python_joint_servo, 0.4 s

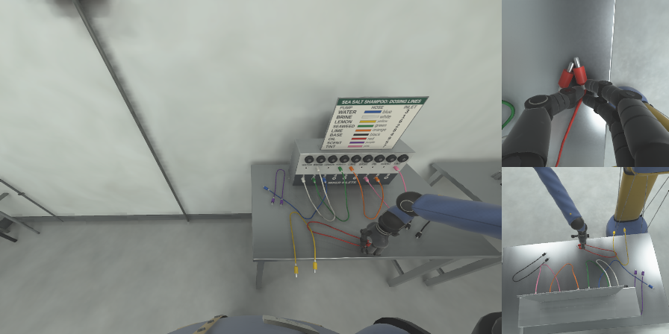R joints 64 81 -101 111 -56 -18 -59, 474 -589 872, 0 -2 -100, -100 9 0, 0, tips 0 -14 176, 15 8 176, -15 6 177. Torso joints 928. Base. Camera 137 -12 1749, 73 -1 -68, -1 -100 -1
arm.servo_j([1.110, 1.406, -1.766, 1.936, -0.984, -0.311, -1.033])
arm.gripper.move(0.000)
arm.move_thumb(0.000, -0.014, 0.176)
arm.move_index(0.015, 0.008, 0.176)
arm.move_middle(-0.015, 0.006, 0.177)
torso.move(0.928)
base.move(0.000, 0.000, 0.000)

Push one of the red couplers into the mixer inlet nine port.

arm.servo_j([1.102, 1.446, -1.751, 1.843, -0.961, -0.238, -1.306])
arm.move_thumb(0.000, 0.010, 0.163)
arm.move_index(0.015, -0.007, 0.169)
arm.move_middle(-0.015, -0.013, 0.167)
